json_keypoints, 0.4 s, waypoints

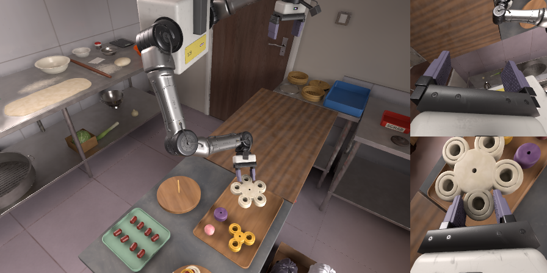R 451 -230 896, 40 -65 -65, -85 -52 0, 51. L 449 -8 1462, 0 -2 -100, -68 -74 2, 94. Base. Camera 563 -977 1740, -30 71 -64, 91 41 3
{"right": {"points": [403.5, -152.0, 974.0, 481.2, -211.4, 896.0, 420.8, -248.4, 896.1]}, "left": {"points": [448.5, -4.7, 1582.1, 410.1, -49.5, 1463.1, 487.2, 34.4, 1461.2]}, "base": [0.0, 0.0, 0.000]}

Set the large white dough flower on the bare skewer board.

{"right": {"points": [243.8, -238.9, 1021.6, 337.8, -263.1, 943.6, 300.6, -318.1, 944.1]}, "left": {"points": [448.4, -5.0, 1582.1, 410.0, -49.8, 1463.0, 487.1, 34.2, 1461.2]}, "base": [-0.2, 0.1, 0.000]}
